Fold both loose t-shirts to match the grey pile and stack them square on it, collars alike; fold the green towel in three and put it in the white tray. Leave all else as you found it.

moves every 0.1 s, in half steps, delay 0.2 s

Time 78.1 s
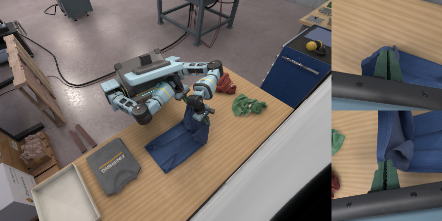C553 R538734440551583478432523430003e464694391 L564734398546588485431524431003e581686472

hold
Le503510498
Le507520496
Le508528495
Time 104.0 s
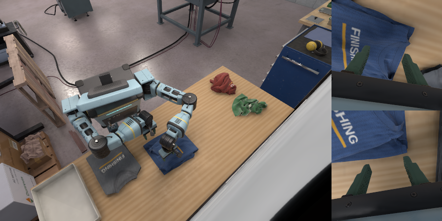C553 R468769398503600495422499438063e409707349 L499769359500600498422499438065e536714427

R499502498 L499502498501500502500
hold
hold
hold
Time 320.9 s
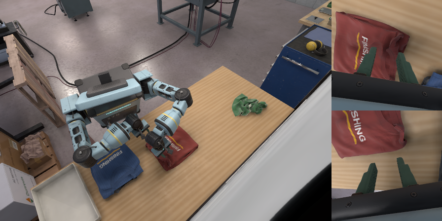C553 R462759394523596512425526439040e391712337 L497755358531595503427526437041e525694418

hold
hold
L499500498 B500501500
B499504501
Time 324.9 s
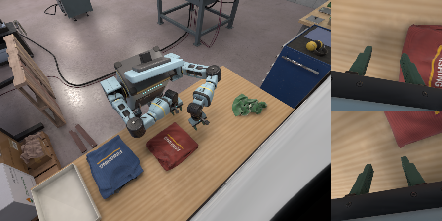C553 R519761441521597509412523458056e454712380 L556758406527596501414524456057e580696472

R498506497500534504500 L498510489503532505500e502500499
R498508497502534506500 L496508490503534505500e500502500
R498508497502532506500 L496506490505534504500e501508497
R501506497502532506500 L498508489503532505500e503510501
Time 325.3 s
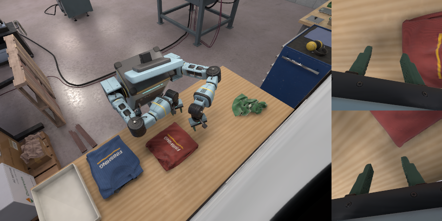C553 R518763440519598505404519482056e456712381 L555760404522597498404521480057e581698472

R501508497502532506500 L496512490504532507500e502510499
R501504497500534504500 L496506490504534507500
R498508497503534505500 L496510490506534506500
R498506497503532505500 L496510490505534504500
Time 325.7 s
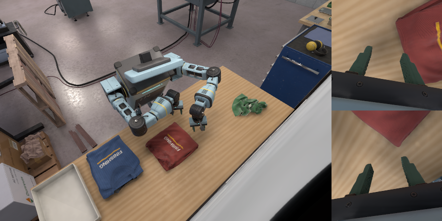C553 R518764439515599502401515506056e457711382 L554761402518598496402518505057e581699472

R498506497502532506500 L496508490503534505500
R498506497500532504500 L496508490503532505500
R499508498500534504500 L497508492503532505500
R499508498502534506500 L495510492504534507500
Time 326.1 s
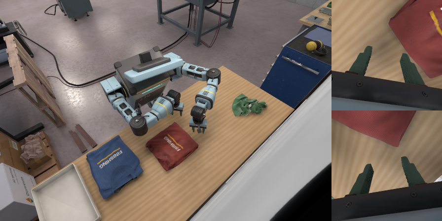C553 R518765439512599501405511530056e458712383 L553763400513599495406514530057e581702471

R499506498502532506500 L496508490504534507500
R498506497502532506500 L496508490505532504500
R498506497502534506500 L495508492505532504500e495504492
R498506497502534506500 L495508492503534505500e495502492
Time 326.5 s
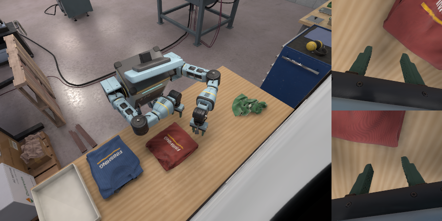C553 R518767438508600499415507553056e459712384 L552765398507600496416508553057e581704470

R499506498502532506500 L496508490503534505500
R500506500502532506500 L497508492504532507500
R499508498500532504500 L497510492506532506500
R499506498500530504500 L497508492503532505500
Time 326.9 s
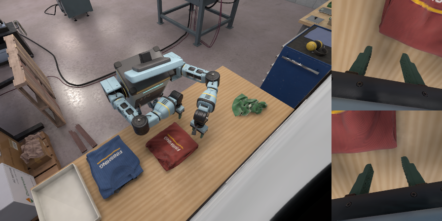C553 R517768438503600499431502572056e460713385 L551767396503600498431504572057e580706469

R499504498502520503500 L497504495502520503500
hold
hold
hold
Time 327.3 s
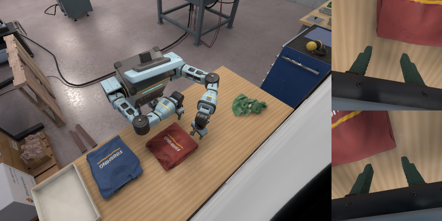C553 R517769437500600500445500584056e461714385 L551768395500600500445500584057e579708467

R500506500496512498500 L502506499497514499500
R502512499493526497500 L501514497494528499500
R502514499493532497500 L499516498493532500500
R502514499493534497500 L499516498493532500500
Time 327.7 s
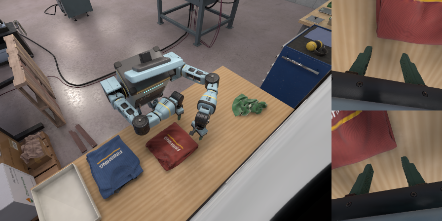C553 R517770437501600499451502587056e461714385 L551769394500600499451501587057e579708467

R500514500493534497500 L501514497493532500500e506506506
R500514500492534498500 L499516498493532500500e506506506
R500514500492532498500 L502514499494532499500e506508506
R500514500493532497500e508496509 L501514497494534499500e506508506
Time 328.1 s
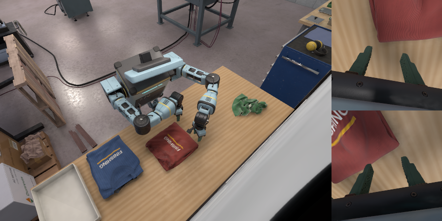C553 R517773437501600493474507596056e462714386 L551772394499600494474506596057e580711468

R499514498493532497500 L499516498493534500500e506508510
R501514497493534497500 L498516497493532500500
R500516500493534497500 L499516498493532500500
R500516500493532497500 L499516498493532500500
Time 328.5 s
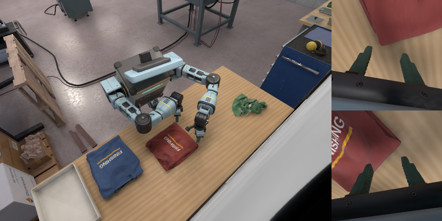C553 R517776437501599488498512599056e464713388 L551775393498599489498511599057e582712470

R500512500493532497500 L499514498494532502500
R500512500493532497500 L499514498496532500500
R500514500492532498500 L499514498494532499500
R500514500492534498500 L499516498493532500500
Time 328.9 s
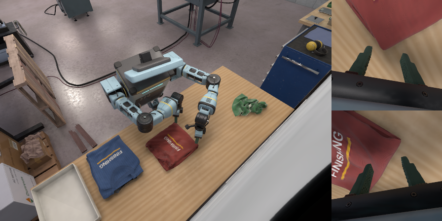C553 R517779437499599483523517596056e466715390 L550779393494599486522515596057e583715472

R500514500493534497500 L499516498493532500500
R498514501493532497500 L499516498493534500500
R497514499493532497500 L499516498493534500500
R497514499493532497500 L499514498493532500500e504506507
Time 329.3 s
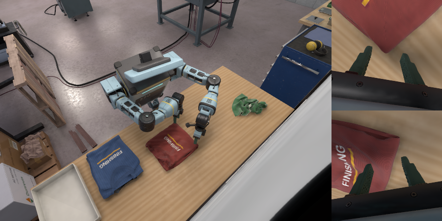C553 R517782437496598478546521586056e469716392 L550782393491598483545520587057e584718473

R500514500494532499500 L499514498493532500500
R500512500494532499500 L499514498494532499500
R498514501493534497500 L500516500494532499500
R498514501493530497500 L497514499494530499500
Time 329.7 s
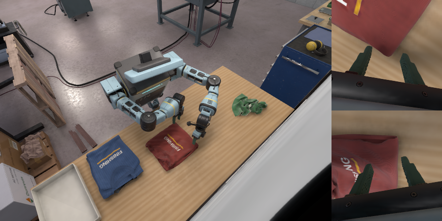C553 R517785437492597475566524571056e471718394 L550785392487597480565524572057e585720475

R498508501494518499500 L498508501496518500500
L500502500498506501500
hold
hold
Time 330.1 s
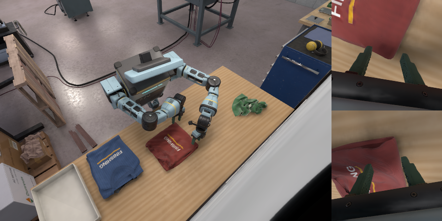C553 R517788437489596473578526557056e472720396 L550787392483596480576526559057e585723475

hold
hold
R500514500 L500514500
R499528498 L497526499
R499534498501502502500 L497534499500502500500
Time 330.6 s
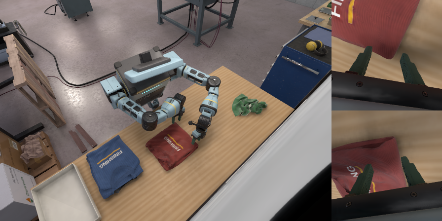C553 R517788437489596473578526558056e472720396 L550788392483596480576526559057e585723475

R499532498 L500532500
R497532499 L499532503
R497528499502500499500 L498530501e498508497
R499518498 L500520500
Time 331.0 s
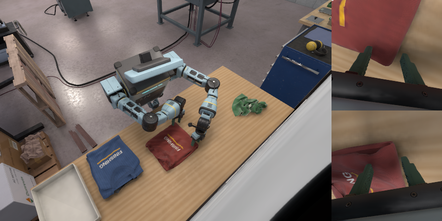C553 R516795437487596473578526557056e472724397 L549795392483596480577526559057e584726475

hold
R500500500
hold
hold
hold
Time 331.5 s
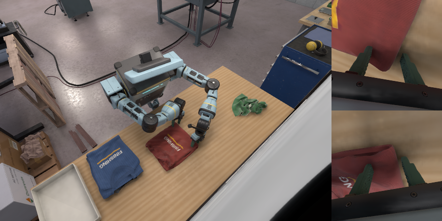C553 R516798437488596474578525557056e472726396 L549798392483596480577526559057e584728474

R500502500
L499504498
R500504500 L499506498
R499504498 L497506499
R499506498 L499506498
R499506498 L499506498
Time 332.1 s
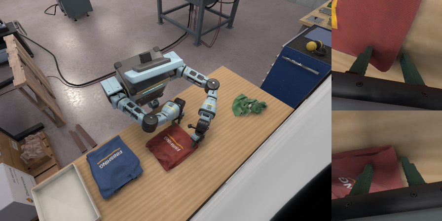C553 R516798437488596474578525557056e472726397 L549799392483596480577526559057e584728474

L499506498
R501504497 L497506499
R501506497 L498506501
R499506498 L500506500
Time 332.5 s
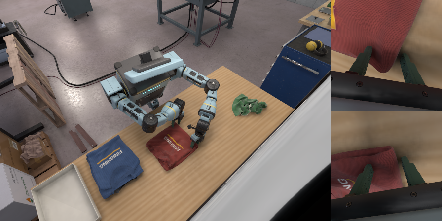C553 R516800436488596474578525557056e472727396 L549800392483596480577526559057e583729474

L500508500501500502500
R500502500
hold
hold
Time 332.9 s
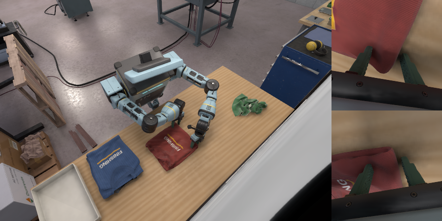C553 R516800436488596474578525557056e472727396 L549800392483597480577526559056e583729474

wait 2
R499502498
R501504497 L500506500
R501504497
hold
R500504500
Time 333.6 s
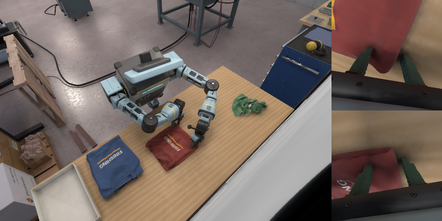C553 R515801436488596474578525557056e471728396 L549800392483597480577525559056e583729473

hold
R499504498
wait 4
R499504498498500501460 L500506500500500500460
R499504498498500501460 L500506500500500500460
R500504500500500500460 L499506498498500501460
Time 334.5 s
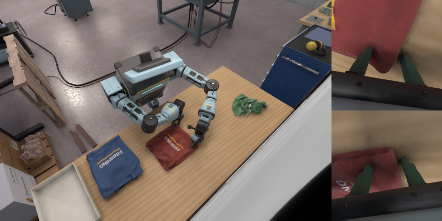C553 R516801436488596474578525557055e471728396 L549800392483597480577525559056e583729473

R500500500500500500490 L499504498498500501490
R500502500500500500490 L500502500500500500490
R500506500500500500493 L501506502500500500490
R500504500500500500490 L500504500500500500490
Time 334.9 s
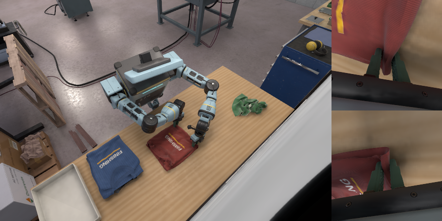C553 R515801436488596473578526557020e471728396 L549801392483596480577526559028e583729473

R500502500502500499494 L502506499500500500493
R502504499502500499493 L502506499500500500493
R499504498500500500492 L500506500502500499493
R500504500500500500495 L501508502502500499495
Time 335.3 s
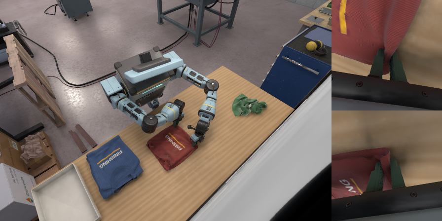C553 R515802436488596474578525557011e471728396 L548801391482596479577527558010e583730474

R502504499500500500495
hold
L503508501
hold
L504506502
